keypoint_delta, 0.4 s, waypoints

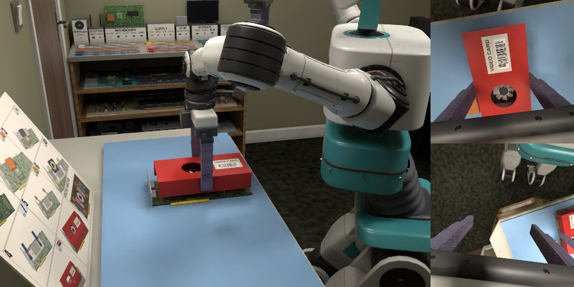R 123 267 1227, 0 100 0, -26 0 -97, 128. L -31 486 904, 0 100 0, 22 0 -98, 105. Base. Camera 1393, 0 41 91, 100 0 0

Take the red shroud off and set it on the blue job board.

L499469501498499512503500488 B500500500
